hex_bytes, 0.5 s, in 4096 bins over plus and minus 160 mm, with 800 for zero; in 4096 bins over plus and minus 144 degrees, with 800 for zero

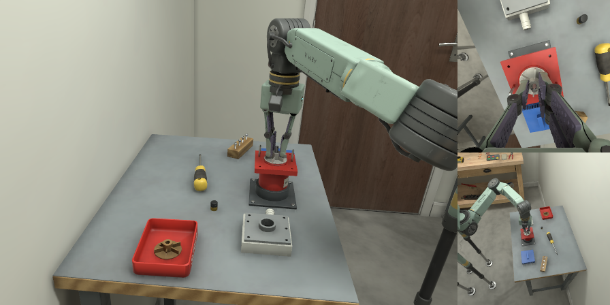R 125 347 769, 0 100 0, -94 0 33, 15. Base. Camera 473, 2 43 90, 100 -4 0

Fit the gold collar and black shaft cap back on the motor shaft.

80580B800800800800C5D800800800
